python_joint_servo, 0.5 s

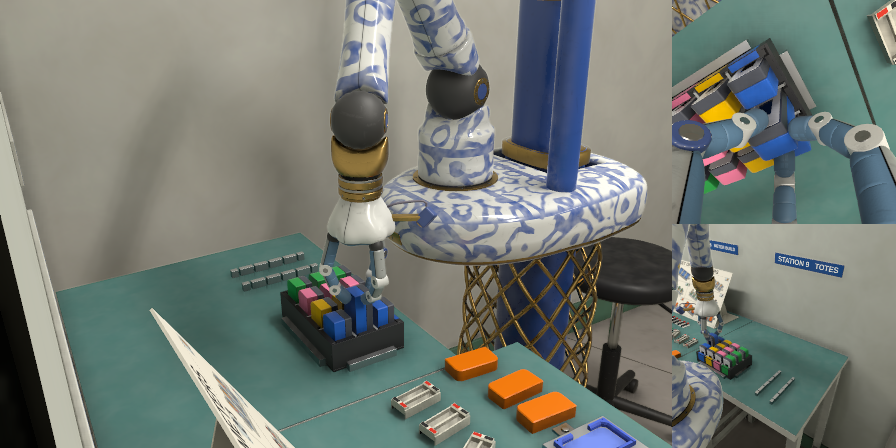R joints -17 29 21 118 -18 36 19, 394 227 106, 1 -1 -100, 86 52 0, 23, tips 0 -22 147, 11 7 143, -20 12 147. Torso joints 561. Base. Camera 791 946 553, -41 -83 -38, -89 46 -4
arm.servo_j([-0.302, 0.511, 0.360, 2.052, -0.318, 0.627, 0.337])
arm.gripper.move(0.023)
arm.move_thumb(0.000, -0.022, 0.147)
arm.move_index(0.011, 0.007, 0.143)
arm.move_middle(-0.020, 0.012, 0.147)
torso.move(0.561)
base.move(0.000, 0.000, 0.000)

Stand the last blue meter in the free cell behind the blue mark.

arm.servo_j([-0.320, 0.544, 0.339, 2.056, -0.336, 0.590, 0.360])
arm.gripper.move(0.009)
arm.move_thumb(0.000, -0.022, 0.146)
arm.move_index(0.011, 0.006, 0.143)
arm.move_middle(-0.019, 0.011, 0.147)
